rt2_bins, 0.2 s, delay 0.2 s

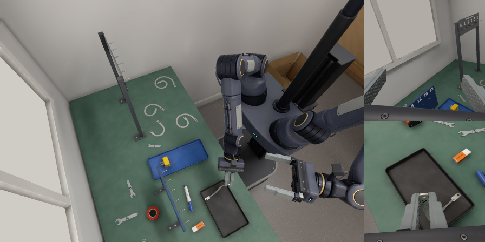R 435 211 153, 36 60 -71, 86 -52 0, 12. L 420 282 529, 72 -70 -7, -68 -67 -30, 110. Base. Camera 735 328 1144, -23 -45 -86, -89 45 0

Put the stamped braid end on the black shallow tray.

0 129 147 109 125 132 128 255 128 128 128 128 128 128 0 128 128 128
